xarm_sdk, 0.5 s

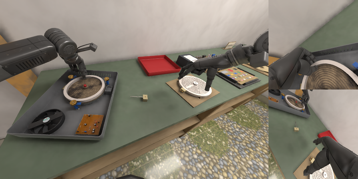R 490 -358 138, 0 0 -100, 79 61 0, 96, tips 15 -12 123, 24 106 124, 7 106 125, -10 41 66, -22 39 60. L 708 166 60, -9 -2 -100, -97 -22 9, 8, tips 15 -36 125, 23 -59 126, 6 -58 126, -10 -40 65, -22 -39 59. Base. Head -12 28. Camera 237 -20 386, 69 -18 -70, -19 -98 6
right.set_servo_cartesian([490.0, -358.2, 138.1, 180.0, -0.1, 127.8])
right.set_gripper_position(850)
right.move_thumb(14.8, -12.0, 123.1)
right.move_index(23.5, 106.1, 124.2)
right.move_middle(6.6, 105.9, 125.3)
right.move_ring(-10.1, 40.6, 66.3)
right.move_little(-21.6, 38.7, 59.7)
left.set_servo_cartesian([707.7, 166.2, 59.7, 174.9, 0.2, -77.2])
left.set_gripper_position(67)
left.move_thumb(14.8, -35.5, 124.7)
left.move_index(23.4, -58.6, 125.6)
left.move_middle(6.0, -57.7, 125.7)
left.move_ring(-9.8, -40.5, 64.8)
left.move_little(-21.6, -39.4, 58.5)
base.move(0.0, 0.0, 0.0)
head.move(-11.5, 27.6)

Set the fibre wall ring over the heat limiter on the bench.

right.set_servo_cartesian([490.1, -358.1, 138.2, 180.0, -0.1, 127.8])
right.move_thumb(14.9, -12.2, 123.0)
right.move_index(23.0, 106.0, 124.3)
right.move_middle(6.7, 106.1, 125.3)
right.move_ring(-10.2, 40.9, 65.5)
right.move_little(-21.4, 38.6, 59.8)
left.set_servo_cartesian([707.2, 166.2, 112.1, 174.9, 0.2, -77.2])
left.set_gripper_position(0)
left.move_thumb(16.8, -55.9, 116.9)
left.move_index(21.5, -48.0, 121.5)
left.move_middle(5.2, -46.7, 120.5)
left.move_ring(-9.7, -40.2, 59.0)
left.move_little(-20.2, -40.4, 55.0)
